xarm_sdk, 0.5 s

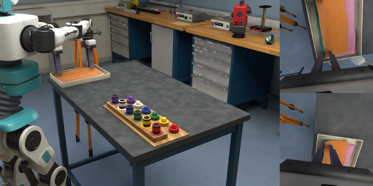R 613 -61 13, -4 -7 -100, -51 -86 8, 25. L 434 46 12, -4 -7 -100, -51 -86 8, 25. Base. Camera -960 -1214 628, 82 42 -39, 45 -89 -2
right.set_servo_cartesian([612.8, -60.8, 13.3, 175.3, 0.2, -30.9])
right.set_gripper_position(168)
left.set_servo_cartesian([433.6, 45.5, 12.4, 175.2, 0.1, -30.9])
left.set_gripper_position(164)
base.move(0.0, 0.0, 0.0)

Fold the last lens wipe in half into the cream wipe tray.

right.set_servo_cartesian([620.6, -48.6, 18.8, 178.9, 0.2, -30.9])
right.set_gripper_position(187)
left.set_servo_cartesian([441.0, 57.2, 18.1, 179.0, 0.1, -31.0])
left.set_gripper_position(189)
